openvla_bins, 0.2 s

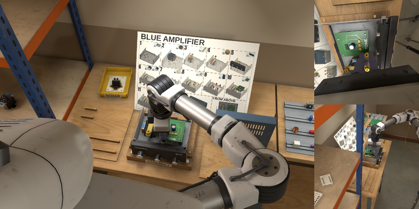R 20 98 1049, 4 63 78, -5 78 -63, 14. Base. Camera 961, -4 -63 -77

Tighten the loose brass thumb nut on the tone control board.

128 128 128 132 186 197 17 128 128 128
